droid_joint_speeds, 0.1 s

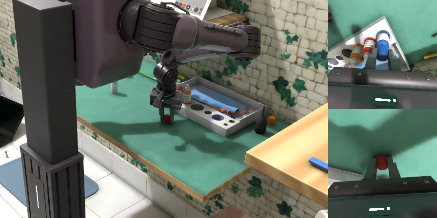R joints 75 16 -113 102 -56 -32 141, 381 13 20, 23 13 -97, -50 87 0, 24. L joints 13 3 -23 102 56 -103 -66, 507 127 112, 21 -15 -97, 58 82 0, 24. Torso joints 810. Base. Camera -694 -990 852, 64 61 -48, 71 -71 5

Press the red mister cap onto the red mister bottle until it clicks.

[0.00, 0.00, 0.00, 0.00, 0.00, 0.00, 0.00, 1.00, 0.00, 0.00, 0.00, 0.00, 0.00, 0.00, 0.00, 1.00, 0.000, 0.000, 0.000, 0.00]
